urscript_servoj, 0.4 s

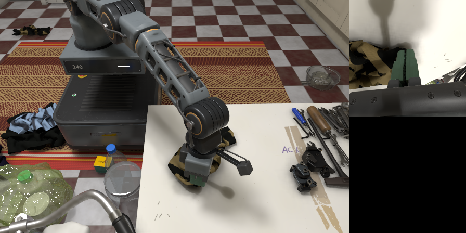R joints -36 79 31 -10 62 -32, 621 366 449, 20 -4 -98, 93 -32 20, 2. Torso joints 121. Camera 909 313 983, -69 -1 -73, 0 100 -1
servoj([-0.6196, 1.3781, 0.5373, -0.1666, 1.0906, -0.5575])
rq_move(250)
set_torso([0.121])

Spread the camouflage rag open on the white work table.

servoj([-0.6226, 1.3354, 0.5472, -0.1770, 1.1146, -0.5803])
rq_move(255)
